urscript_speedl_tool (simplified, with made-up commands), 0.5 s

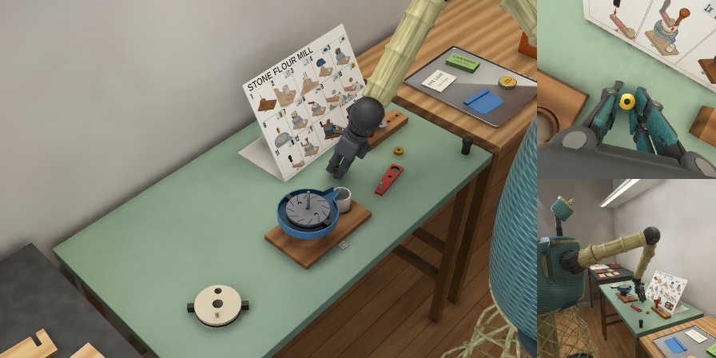R 157 1262 1382, -27 95 18, 54 -1 84, 20. Base. Camera 1299, -2 69 73, 100 3 0

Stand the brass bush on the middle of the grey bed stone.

speedl(in_tool([0.014, -0.117, -0.140, 0.12, -0.02, -0.23]), a=5)
rq_move(228)
set_base([0.000, 0.000, 0.000])
